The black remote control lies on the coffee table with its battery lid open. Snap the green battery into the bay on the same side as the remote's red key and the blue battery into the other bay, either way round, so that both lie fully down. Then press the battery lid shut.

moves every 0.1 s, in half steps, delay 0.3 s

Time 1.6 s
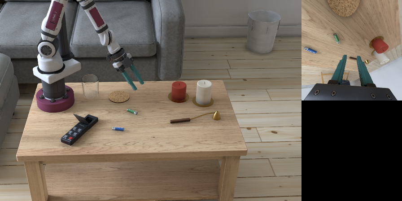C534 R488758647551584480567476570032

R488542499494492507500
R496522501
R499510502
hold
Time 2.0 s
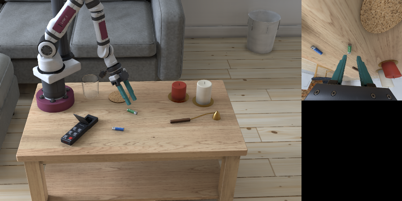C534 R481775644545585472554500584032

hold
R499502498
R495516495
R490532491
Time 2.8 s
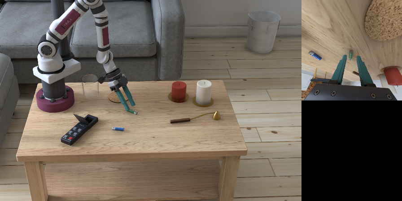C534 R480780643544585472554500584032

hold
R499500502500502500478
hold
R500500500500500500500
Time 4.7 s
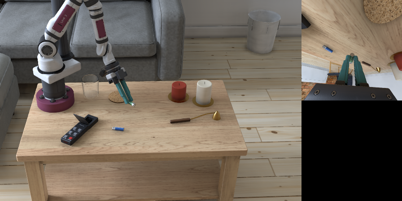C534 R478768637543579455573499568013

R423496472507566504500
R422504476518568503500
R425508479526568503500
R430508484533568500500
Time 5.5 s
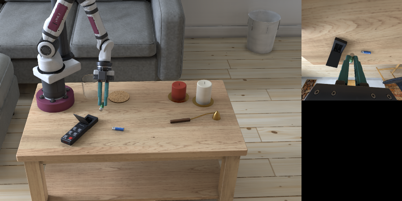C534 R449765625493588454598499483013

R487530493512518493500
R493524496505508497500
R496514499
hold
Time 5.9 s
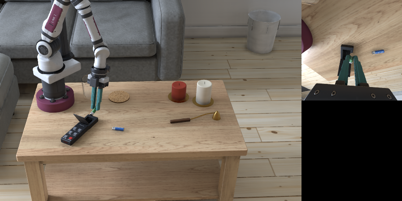C534 R442770624487596476589500454013

hold
hold
R492512498
R485522496
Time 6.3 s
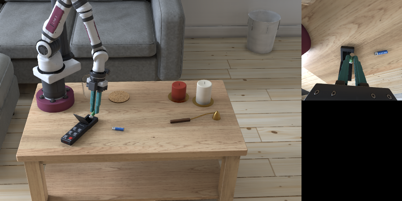C534 R441773623488597477588500452013

R483524494500502500500
R487522493
R489518493
R492514492
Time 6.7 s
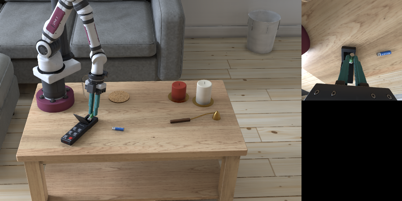C534 R439776623488597477588500452013

R494510490
R496504493
R499502496500500500500
hold
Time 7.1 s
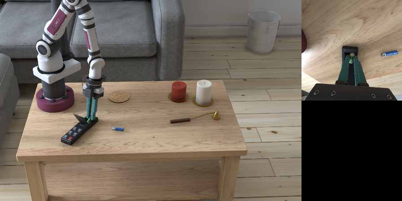C534 R437780621487597477588500452013

R500500500
hold
R500500500500500500510
R500500500500500500508
hold
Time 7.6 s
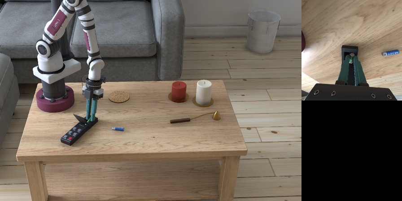C534 R437780620487597477587500452013

hold
hold
hold
hold
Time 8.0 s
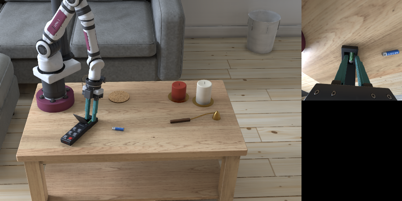C534 R437780620487597477587500452021

hold
R506492493
R510486486
R512494485
R512504485
R506512491
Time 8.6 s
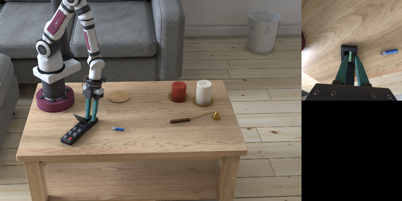C534 R438779619487597477587500452021

R501516496
R500510500
R500504500
R500504500
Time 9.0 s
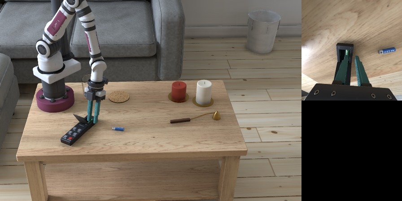C534 R440781617487597478587500451021

hold
R500500500500500500511
R506484500499502498500
R516464496496504493500
R535446484496512474500
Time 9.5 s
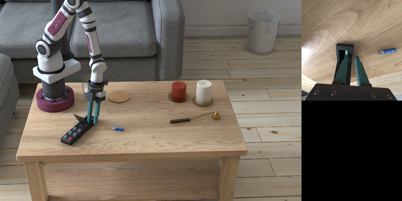C534 R439781617487597477587500452021

R555440473499522456500
R555454471502526451500
R548472473506524452500
R544478474508524453500
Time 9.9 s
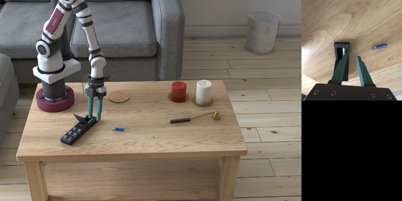C534 R444774615495597476585491448032

R538480481513524458500
R532484490518524463500
R526486494521524466500
R528492495524530465500
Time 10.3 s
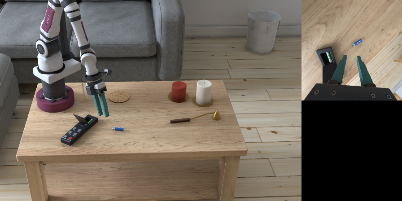C534 R454767609525594478565467432032

R531498493533540459500
R526504496541546463500
R513510507546548475500
R502520515544546489500
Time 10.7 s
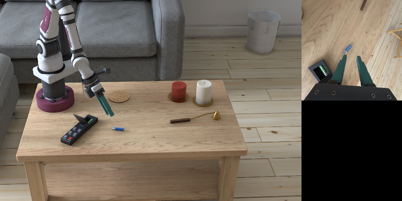C534 R461765608546587485540464415032

R494530517538544504500
R489538512528534511500
R490542506514518510500
R495536503
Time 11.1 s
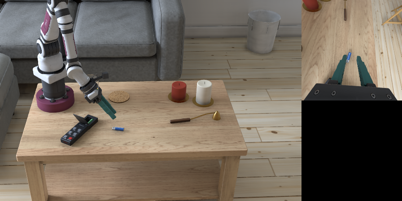C534 R464767609559581493501491400032

R498522499499502502500
R498510499
hold
hold
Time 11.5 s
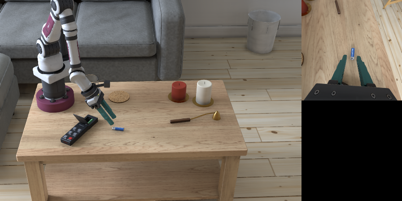C534 R463775611553585495485504401032

hold
R509516496
R517532492
R516534494
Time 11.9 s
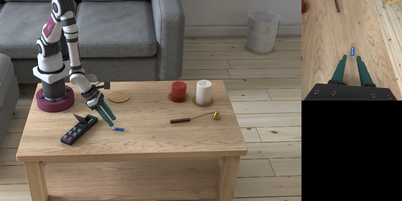C534 R462777611553585495484504401032

R511526497
R504514499
hold
R500500500
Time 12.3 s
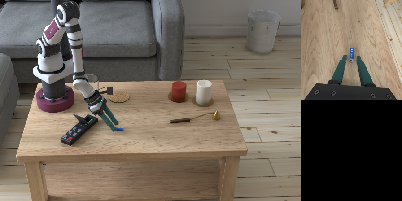C534 R465783610552585495484504401032

hold
R500500500500500500478
hold
hold
hold
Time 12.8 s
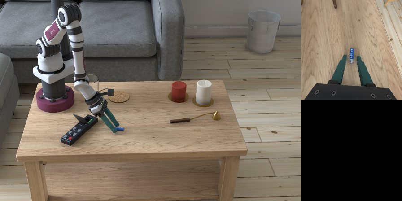C534 R466784610553585495484503401032

hold
hold
R500500500500500500496
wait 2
R502478501501502498500
R504456499503506497500
R503442495510520494500
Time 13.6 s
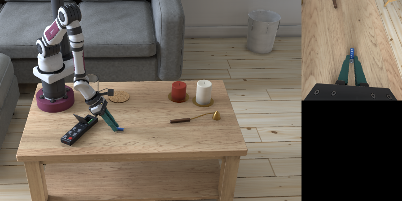C534 R466784610553585495484503401013

R503434490515538491500
R499438487520552493500
R495448488524562494500
R487458493521560499500
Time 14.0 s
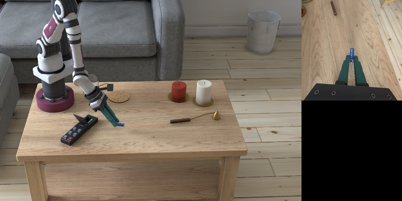C534 R466776609554584493477507403013

R480466497514554508500
R472472503511550515500
R469480508508546518500
R472490511506538518500
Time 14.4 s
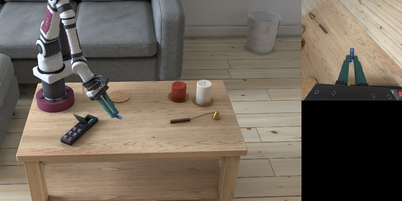C534 R465765607553583485444521420013

R474500514504530516500
R476502512503528513500
R467506516500538516500
R453510523500554523500
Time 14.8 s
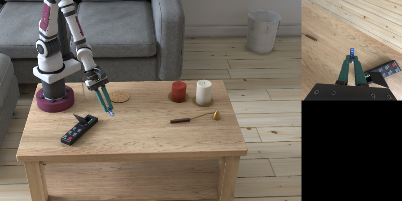C534 R459759608534590474415518450013

R443514529504566526500
R440520534506572524500
R442528539509570523500
R449536545511564519500
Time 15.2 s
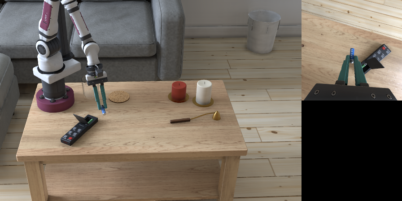C534 R451760612513594467403506478013

R462540542513552514500
R473542532513538507500
R484536521510526503500
R493522511506514502500
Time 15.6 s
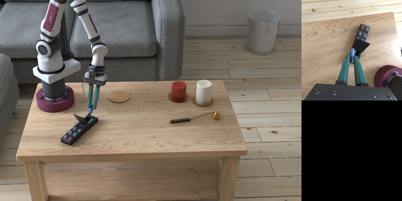C534 R439765620482595473405490529013

R499510504
hold
hold
hold
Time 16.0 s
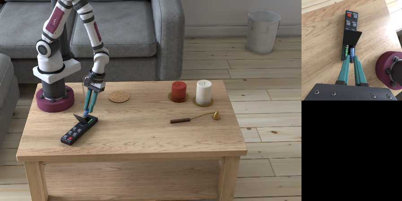C534 R435772625474595484413484547013

R497516495
R494532490501502498500
R493532488
R491524487498502499500
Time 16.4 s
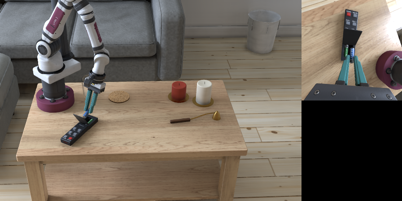C534 R435773625474595485413484547013

R492516490
R494508490
R498504493500500500500
hold
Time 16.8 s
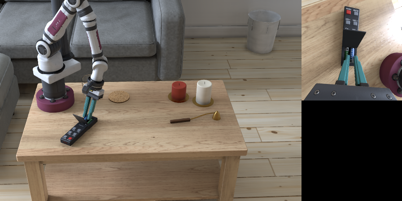C534 R433780622474595485414484549013

R500500500
hold
R500500500500500500510
R500500500500500500508
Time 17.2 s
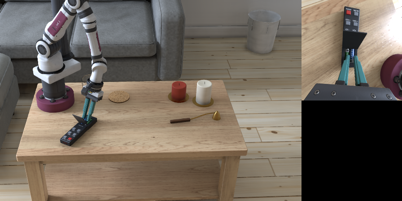C534 R432781621474595485414484549013

hold
hold
hold
hold
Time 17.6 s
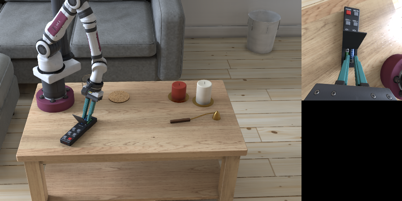C534 R432780621474595485414484549020

hold
R491490504
R482482506
R481490503
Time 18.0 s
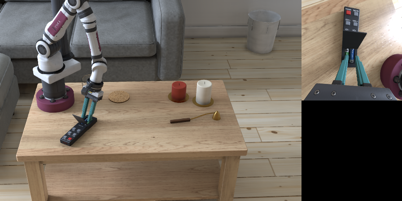C534 R432780621474595485414484549021

R481502501
R487512501
R496518499
R500514500
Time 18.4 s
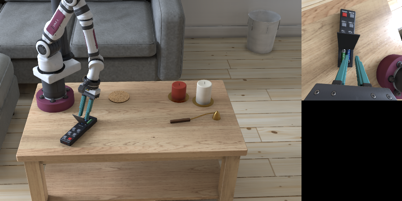C534 R429778622474595485414484549021

hold
R500504500
hold
R500500500
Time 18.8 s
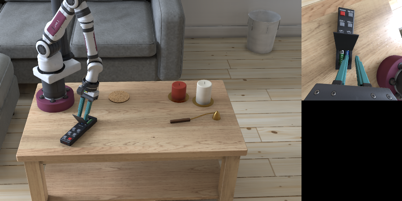C534 R428781622474595485414484549021

R501478496
R502452486499498498500
R501438465499498496500
R499434446497498495500
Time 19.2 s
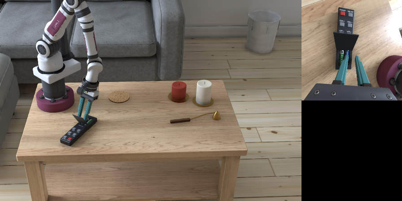C534 R428780622474595485414484549021

R492438434497498495500
R483450430497496497500
R478484443
R476516459
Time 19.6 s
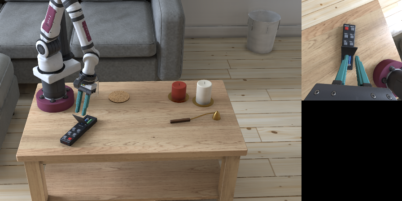C534 R428768615478596484413488548021

R484532475
R494534490
R501526502498500499500
R505516512
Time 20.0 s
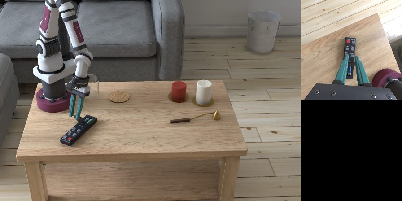C534 R423765602479596483412490546021

R510502517
R513490522
R515484529
R520484536
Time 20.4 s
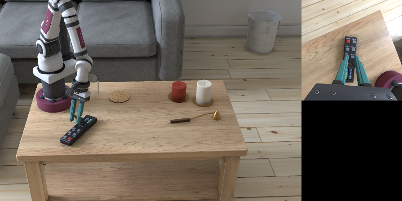C534 R424770603480596482412490547021

R526488544
R530496551
R530512553
R528530551
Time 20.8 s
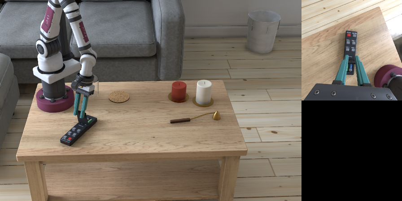C534 R428767610480596481412490547021

R522542541
R515546529
R508540517
R504530507
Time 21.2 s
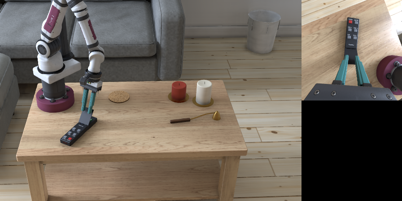C534 R434771621479596481412490546021

R501522502
R499516502
R499508502
hold
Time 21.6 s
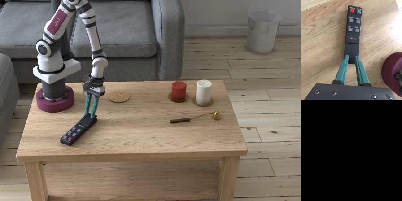C534 R436779624479596482412490547021

hold
R500478500500500500527
R500448500
R500426500
